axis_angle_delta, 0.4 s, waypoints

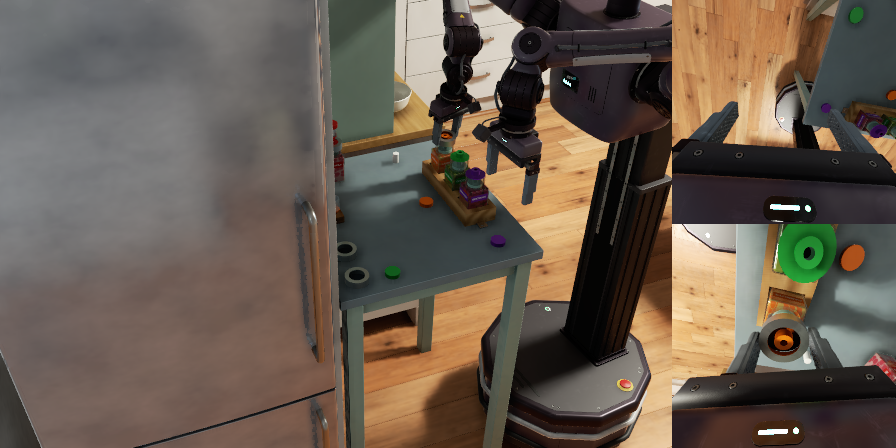R 326 -266 1007, 2 -12 -99, 98 20 -1, 57. L 488 216 1195, 0 0 -100, 0 -100 0, 110. Base. Camera 1314 1222 2058, -32 -73 -60, -91 42 -3

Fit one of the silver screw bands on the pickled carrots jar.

right position: 0.0 -0.1 -0.4; rotation: 0.99 0.16 0.01 6.7; gripper: 4.7
left position: 0.0 -0.1 0.0; rotation: 0.07 1.00 0.06 0.1
base: 0.0 0.0 0.0
